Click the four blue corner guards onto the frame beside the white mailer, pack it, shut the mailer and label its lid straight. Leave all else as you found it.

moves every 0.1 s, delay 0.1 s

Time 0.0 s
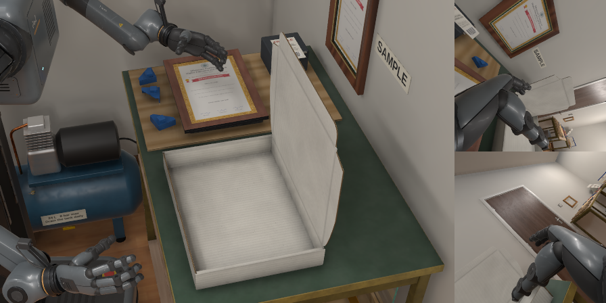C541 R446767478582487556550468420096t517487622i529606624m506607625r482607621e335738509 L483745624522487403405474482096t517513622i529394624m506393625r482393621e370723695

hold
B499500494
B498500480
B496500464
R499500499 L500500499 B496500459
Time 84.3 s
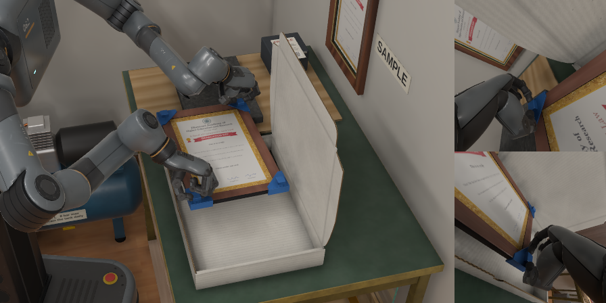C541 R484783523510593465599493511007t516529608i525559609m506545564r486543556e411712461 L510782617490595530412506453006t516470607i525440609m506455563r486457556e434738656

R513501453e484478484 L512501453e519499459
R512502456e486482488 L511503456e516496461
R511505462e490487492 L511505462e513495465
R510507469e494493496 L510507469e510495470
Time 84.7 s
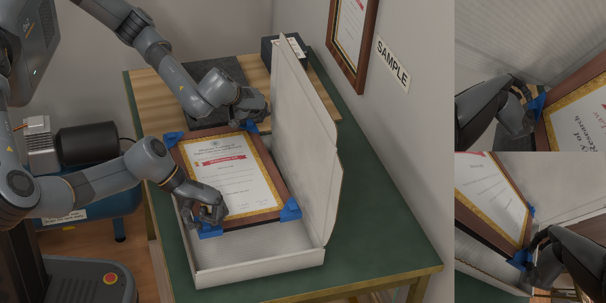C541 R490784502510593465599493511007t516529608i525559609m506545564r486543556e405704455 L516783596490595530412506453006t516470607i525440609m506455563r486457556e441737639

R508506479e497497498 L508507479499500500500
R505503488e498499499 L505504487
R503501495
L500499499
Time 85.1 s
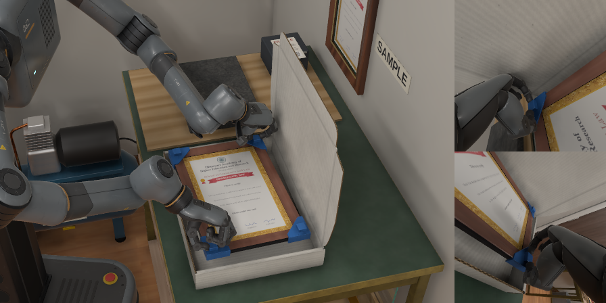C541 R493787494510593465599493510007t516529608i525559609m506545564r486543556e403703455 L519786588490595530412505453006t516470607i525440609m506455563r486457556e443735632

hold
R499499501
R499499501500500499500
hold
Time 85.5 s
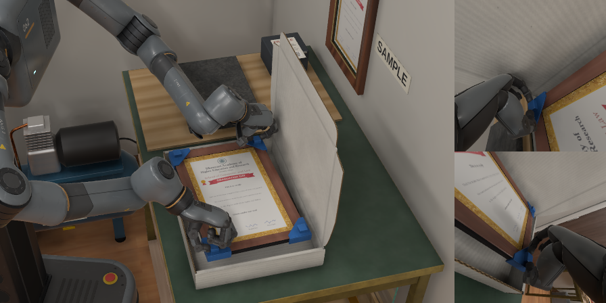C541 R493787494510593464599493511007t516529608i525559609m506545564r486543556e403703455 L519786588490595529412506453006t516470607i525440609m506455563r486457556e443735632

Li499511493
hold
hold
R500501500499501499500 L500502500499500499500
R500503500498501498500 L500506500498500497500
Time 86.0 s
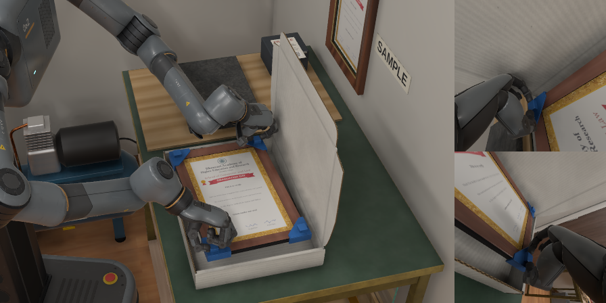C541 R493787494511593464599492511007t516529608i525559609m506545564r486543556e403704455 L519786588491595529412506453006t516470607i525440609m506455563r486457556e443736632

R500506500498500497500 L500510500498500497500
R501509500498500497500 L501512500498500497500
R503511500498500498500 L501513501
R505511501499499499500 L501513501499499498500
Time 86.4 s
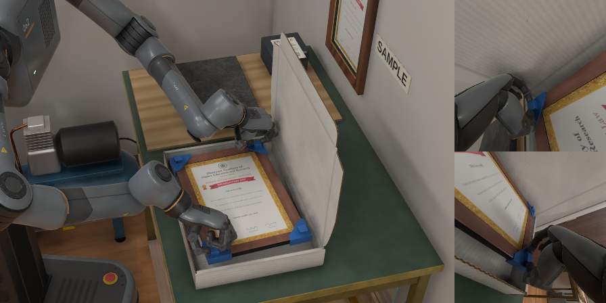C541 R494791494515591462599489511007t516529608i525559609m506545564r486543556e404708456 L519791588495596527412508453006t516470607i525440609m506455563r486457556e441737632

R505511501 L501512502
R503510500500499499500 L500511501
R502509500 L499509500500499500500
R501509500 L499508500
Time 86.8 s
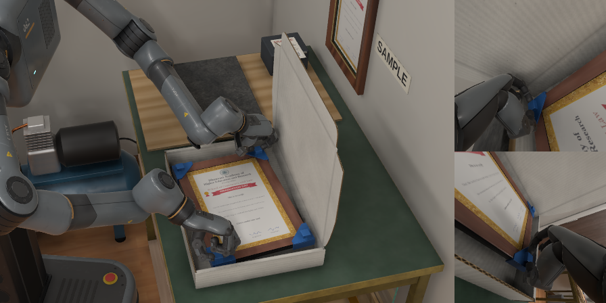C541 R496796494516591461598487512007t516529608i525559609m506545564r486543556e404711458 L520796588496596526413509451006t516470607i525440609m506455563r486457556e441738631

R501508500e504501502 L500508500
R500507501e504501502 L500508501
R500505501e501503502 L500505501
R499504500 L499503500
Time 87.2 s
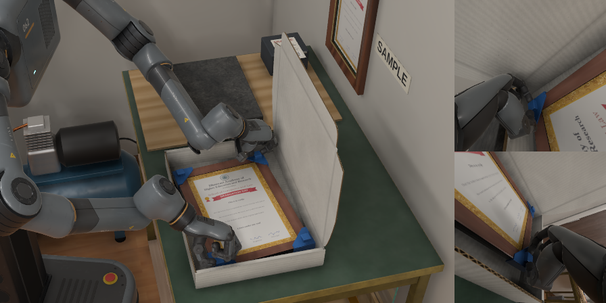C541 R496799494517591461598487513007t516529608i525559609m506545564r486543556e406713459 L520800588495596526413509451006t516470607i525440609m506455563r486457556e440738630

hold
hold
hold
hold
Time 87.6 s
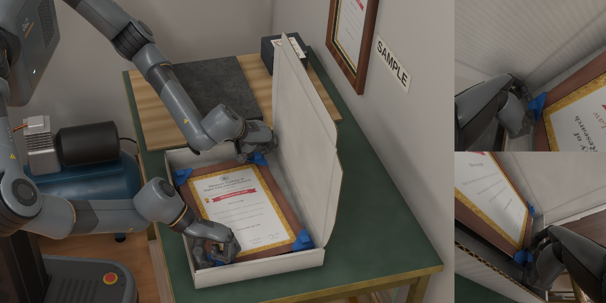C541 R496800494517591461598487512007t516529608i525559609m506545564r486543556e405713459 L520800588496596526413509451006t516470607i525440609m506455563r486457556e440738629

hold
R500499501
hold
R500499502
Lt501491497
R501499501
hold
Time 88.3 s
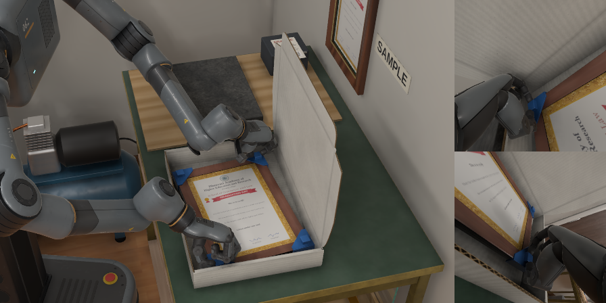C541 R496800494517591461598487512007t516529608i525559609m506545564r486543556e406713459 L520800588496596526414510451006t516470607i525440609m506455563r486457556e440738629

hold
Rt501506498i499491494 L500501500501500497500t501493498i499509495
Rt501502499i500497498 L500501501501500494500t500498499i500503498
Rt500499500i500501500 L500499501502500491500t500501500i500499500
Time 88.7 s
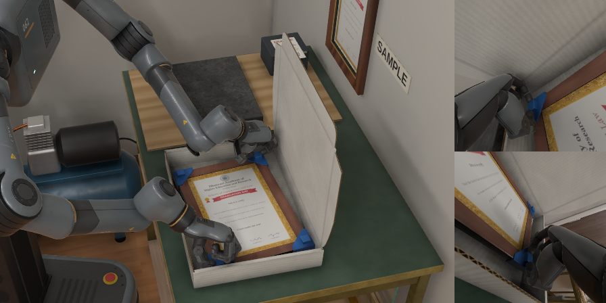C541 R496800494517591461598487512007t516529608i525559609m506545564r486543556e406713459 L520800588500596527414514451006t515470607i525440609m506455563r486457556e440739630

Rt500498500 L500498501503500488500t500502500i500499500
Rt500498500i500502500 L501498501503501487500t500503500i500499500
Rt500497500i500502500 L501498502503501486500t500503500i500498500
R499497500t501497500i501506500m500499504r500499504 L501498502503500485500t500503500i500497500
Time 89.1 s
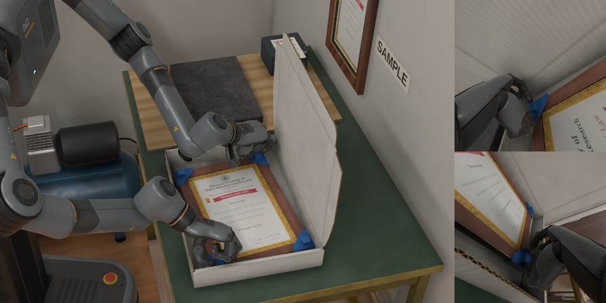C541 R496800494517591461598487512011t516526608i525561610m506545564r486543556e406713459 L521799589519593531418532452010t515473607i525438609m506455563r486457556e438740631

R499493500t501500500m500500506r500499505 L502498501504500484500t500503500
R500485500m500500506r500499505 L503499501504500485500t501502500
R500478500m500500506r500499505 L504500502503500487500
R501470500m500499505r500499505 L503501502502499491500
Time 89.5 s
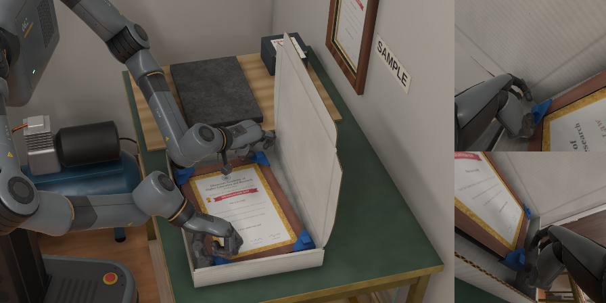C541 R496793494517591461598487512013t517526608i526566609m506545571r487541562e405710457 L522797589538585536427552455014t514476607i526436609m506455563r486457556e437741631

R501464500500499501500t500498500i500502500m500499504r500499504 L502500502501499495500e502499500
R501461500t500492501i501508499 L498491501t503500501
R500462500t500487503i501513502e498474493 L492481499t503503501i500495500m500501503r500501502
R500469500t500485507i501515508 L484471496500500501500t502509501i501489500m500500506r500501505
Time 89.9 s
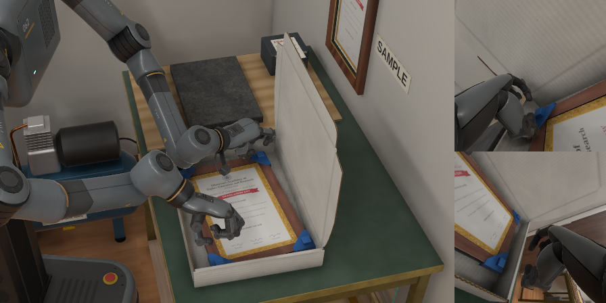C541 R496777494517591462598488513023t517519609i526574610m506544574r487540566e403699453 L521793589542583536430555454015t517477607i526435609m506456564r486457557e437741633

R499479500 L477466495500500502500t500513506i501485503m500500506r500501505
R499490500 L470465493499500504500t500512508i501485507m500500506r500501505
L465467492499500506500i501490507m500500505r500501505e496502511
L468472492500499505500m500500505r500501504e498501506
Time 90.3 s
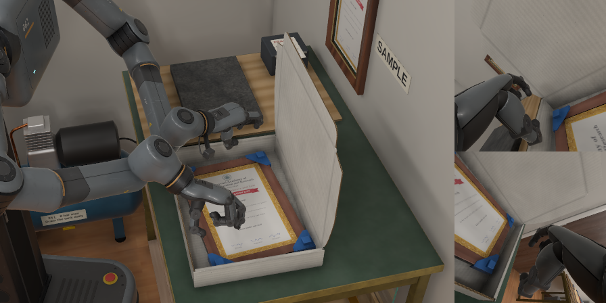C541 R496771494516591461598488513039t517509615i527584617m506544574r487540566e403696453 L508778586537586535427550454037t517491615i527417616m506456572r487459563e435742640

L475479493500499504500m500500503r500501503
L486489496500500503500
hold
hold
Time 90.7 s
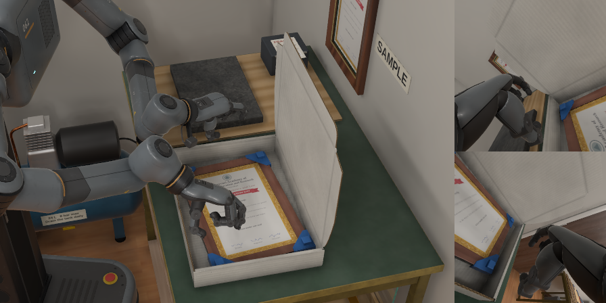C541 R496771494516591461598488513039t517509615i527584617m506544574r487540566e403696453 L501772584534588535425547454039t517491616i527416617m506456575r487460566e435742640

hold
hold
Lt500502502i500497503m500500505r500500501
Lt500508506i501490507m500498521r500501513
Lt500516507i501486507m500477541r500489539
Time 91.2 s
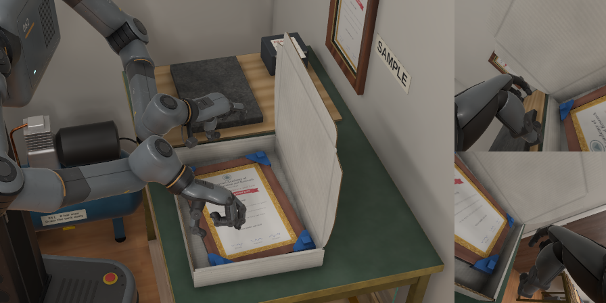C541 R496771494516591461598488513039t517509615i527584617m506544574r487540566e403696453 L501772584534588535425547454041t517493617i527413619m506457578r487460567e435742640

Lt500517504i501486503m500445543r497453553
Lt500513500m500447527r495436539
Li501494499m500460508r496452516
Lm500482499r498474500
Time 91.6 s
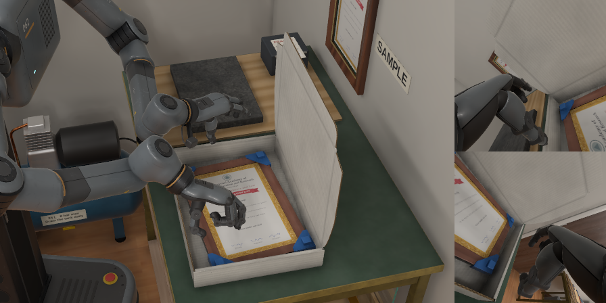C541 R496771494516591461598488513039t517509615i527584617m506544574r487540566e403696453 L501772584533588535425547454093t517511622i529397624m506406625r484410623e435742640

Lr499489498
Lm500496500
hold
hold
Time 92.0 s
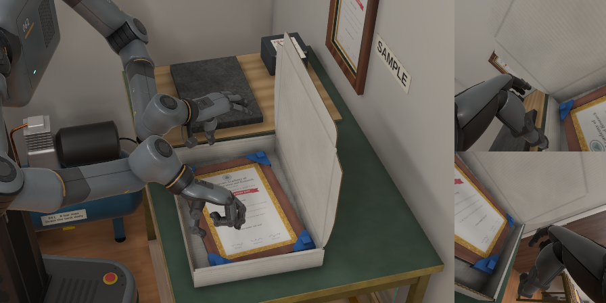C541 R496771494516591461598488513039t517509615i527584617m506544574r487540566e403696453 L501772584534588535425547454096t517513622i529394623m506392625r482394621e435742640

hold
Rt500499501i500501501m500500501
Rt500495505i501507505m500502514r500499506
Rt500487507i501515507m500512534r501501526
Rt500482506i502518505m500542546r499526550
Rt500485502i501510502m500555534r495563547
